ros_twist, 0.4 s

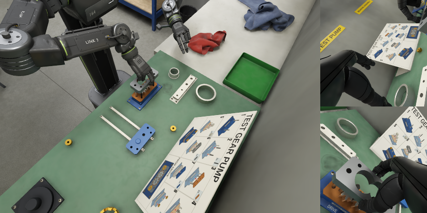R 484 -142 126, 0 -1 -100, 100 -1 0, 53, tips 14 8 105, 20 73 106, 6 73 106, -8 36 47, -18 35 43. L 540 71 165, 67 -20 -72, -47 64 -61, 80, tips 13 7 104, 20 -85 106, 5 -86 105, -9 -34 55, -19 -34 49. Base. Camera 779 -466 690, -25 40 -88, 80 59 4

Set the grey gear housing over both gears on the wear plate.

right_twist: {linear: {x: -0.002, y: -0.002, z: -0.018}, angular: {x: 0.00, y: 0.03, z: 0.04}}
right_gripper: {position: 0.038}
right_thumb: {thumb_x: 0.000, thumb_y: 0.000, thumb_z: 0.000}
right_index: {index_x: 0.000, index_y: 0.000, index_z: 0.000}
right_middle: {middle_x: 0.000, middle_y: 0.000, middle_z: 0.000}
right_ring: {ring_x: 0.000, ring_y: 0.000, ring_z: 0.000}
right_little: {little_x: 0.000, little_y: 0.000, little_z: 0.000}
left_twist: {linear: {x: 0.000, y: 0.000, z: 0.000}, angular: {x: 0.00, y: 0.00, z: 0.00}}
left_gripper: {position: 0.079}
left_thumb: {thumb_x: 0.000, thumb_y: 0.000, thumb_z: 0.000}
left_index: {index_x: 0.000, index_y: 0.000, index_z: 0.000}
left_middle: {middle_x: 0.000, middle_y: 0.000, middle_z: 0.000}
left_ring: {ring_x: 0.000, ring_y: 0.000, ring_z: 0.000}
left_little: {little_x: 0.000, little_y: 0.000, little_z: 0.000}
cmd_vel: {linear: {x: 0.000, y: 0.000}, angular: {z: 0.000}}
